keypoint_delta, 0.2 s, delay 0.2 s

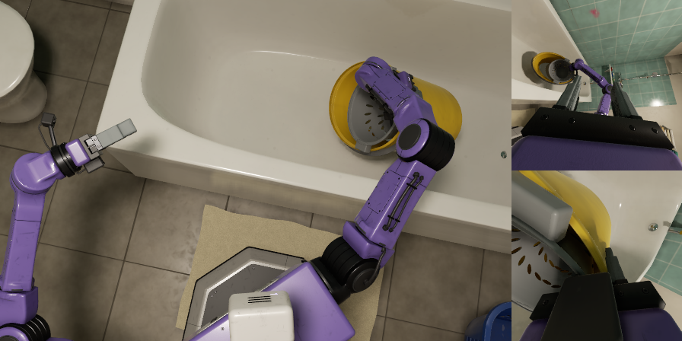R 469 1310 502, 71 70 -3, 69 -70 17, 33. L -249 955 299, 86 6 51, 22 -94 -27, 55. Camera 1715, 1 98 21, 100 -1 0

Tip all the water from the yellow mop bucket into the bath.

R497495498525476508479521496 L497499497500500500501500501
